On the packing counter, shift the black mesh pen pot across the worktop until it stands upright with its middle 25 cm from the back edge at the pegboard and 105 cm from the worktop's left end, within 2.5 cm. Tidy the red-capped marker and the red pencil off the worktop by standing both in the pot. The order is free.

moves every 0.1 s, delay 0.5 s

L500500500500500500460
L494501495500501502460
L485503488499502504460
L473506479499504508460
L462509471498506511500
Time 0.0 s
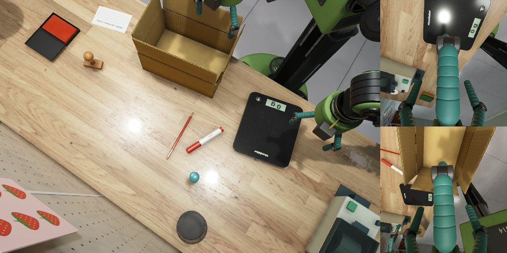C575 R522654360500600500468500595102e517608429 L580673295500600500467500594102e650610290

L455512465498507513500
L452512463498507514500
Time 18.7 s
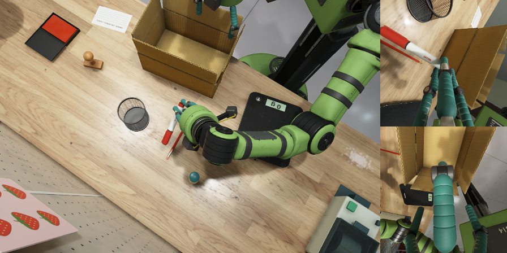C575 R522654360500600500468500595102e517608429 L496683311464571560440433544020e578673292

L471481505517487498500
L471483506518487497500
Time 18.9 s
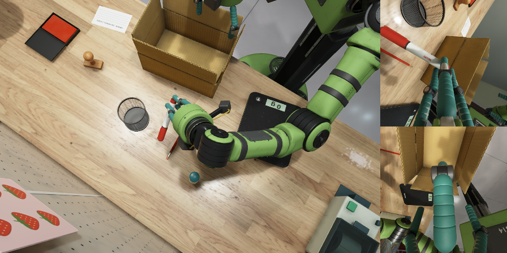C575 R522654360500600500468500595102e517608429 L491678312460565564436430531020e574672294

L471487506518487497500
L472489506518487497500
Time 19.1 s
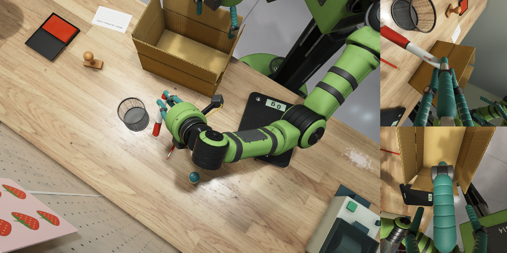C575 R522654360500600500468500595102e517608429 L486673313455558568432428517020e571671296

L474493506517488497500
L476496505515489498500
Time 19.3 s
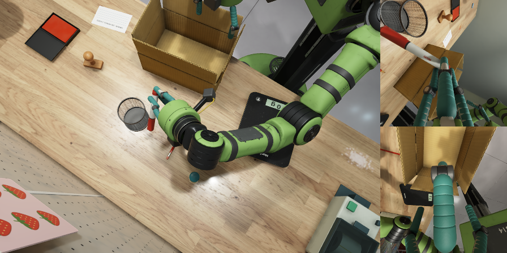C575 R522654360500600500468500595102e517608429 L481670315450551570430428503020e569670297

L481501504512491498500
L487504503509494499500
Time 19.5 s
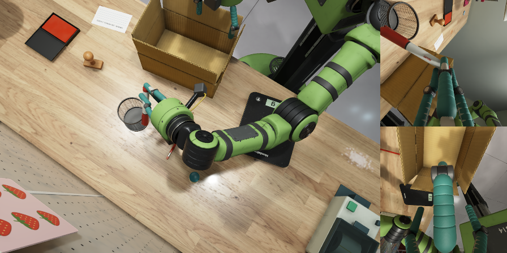C575 R522654360500600500468500595102e517608429 L475666316445544571429430489020e566669300

L494504501
hold
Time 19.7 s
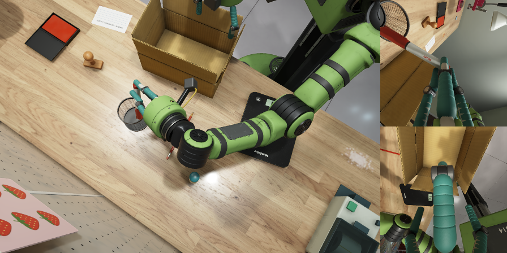C575 R522654360500600500468500595102e517608429 L470664317440537571429434475020e564669302

L500501500
hold
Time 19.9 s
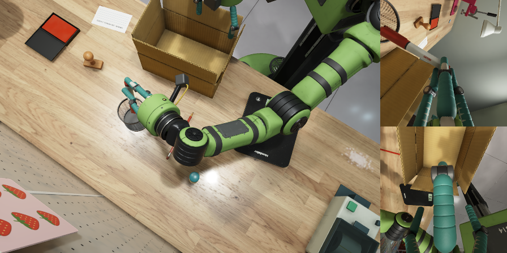C575 R522654360500600500468500595102e517608429 L466663318436531570430438464020e562670304

hold
L500510501
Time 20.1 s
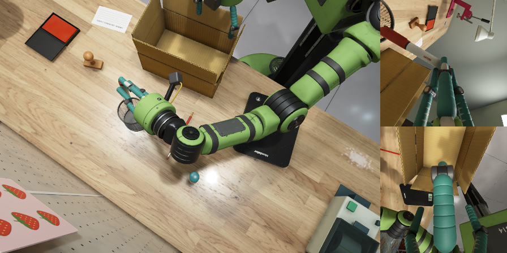C575 R522654360500600500468500595102e517608429 L463664318433527569431442457020e562671305

L500521501
L500534501
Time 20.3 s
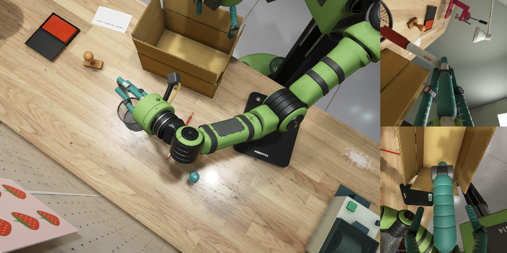C575 R522654360500600500468500595102e517608429 L462664319432526569432442455020e562671306

L499539500
L500540500
L500536501
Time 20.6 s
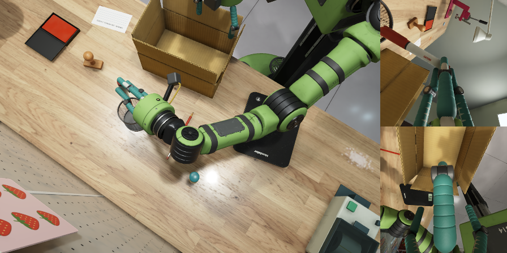C575 R522654360500600500468500595102e517608429 L462664319432526569432442455020e562671306

L500530501
L500525501
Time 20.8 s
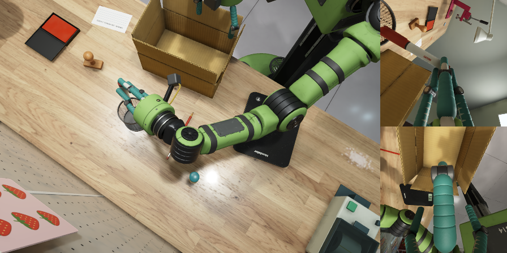C575 R522654360500600500468500595102e517608429 L462668319432526569432442455020e562673306

L500519500500499499500
L500514500500500499513
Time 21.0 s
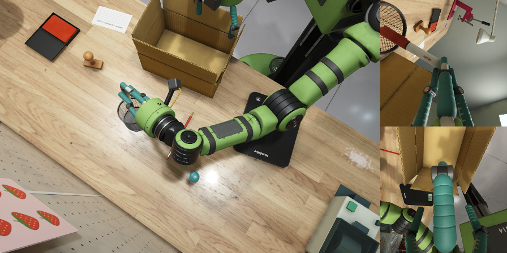C575 R522654360500600500468500595102e517608429 L462675319432526569432442455020e563676307

L500508500
L500503500500500500500
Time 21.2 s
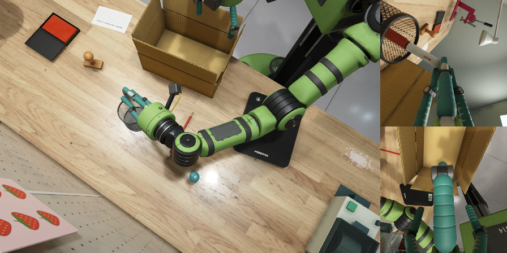C575 R522654360500600500468500595102e517608429 L462682319432526569432442455020e563678308

L500500500
hold
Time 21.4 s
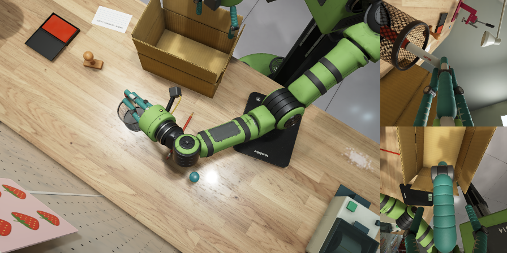C575 R522654360500600500468500595102e517608429 L462687319432526569432442455020e564679309

hold
L508495492
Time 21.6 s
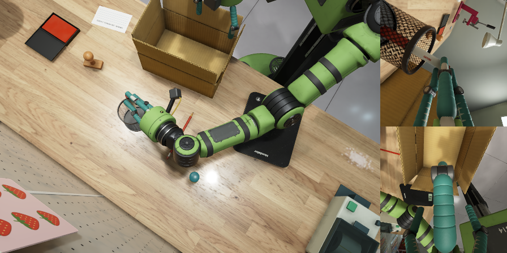C575 R522654360500600500468500595102e517608429 L462690319432527569432443455028e564680310

L515490485498501499500
L521490479492503497500
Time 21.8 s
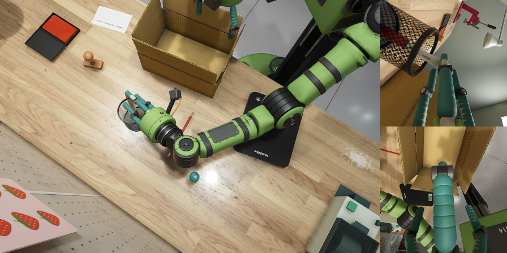C575 R522654360500600500468500595102e517608429 L462690319432526569432442455033e564680310

L521495480487505494500e509487479
L518502483483506492500
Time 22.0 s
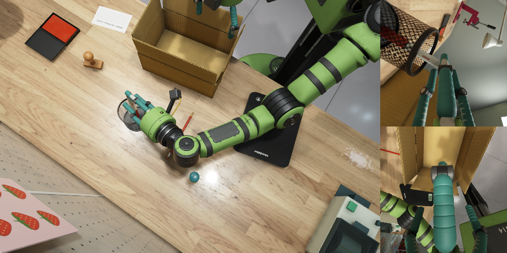C575 R522654360500600500468500595102e517608429 L462690319432526569432442455033e564680310

L514508486482507491500
L511510489481508491500
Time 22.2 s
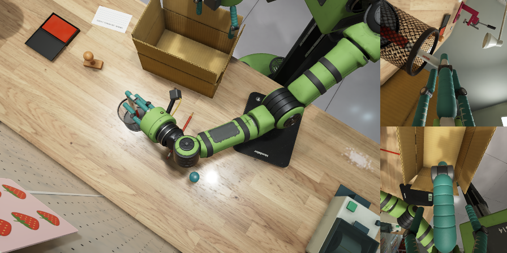C575 R522654360500600500468500595102e517608429 L463690319432527569432443455033e564680310

L510511490482508490500
L510511490482508490500
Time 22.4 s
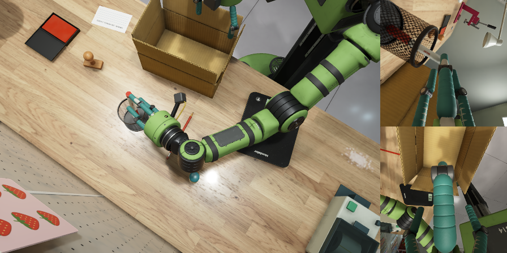C575 R522654360500600500468500595102e517608429 L466688315433530568430442458033e566680307

L511511490482509490500
L511512489482509490500
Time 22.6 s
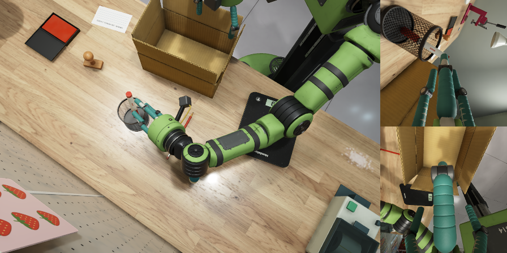C575 R522654360500600500468500595102e517608429 L470688311438540567426441466033e568677303

L511512489482509490500
L511513488483509490500
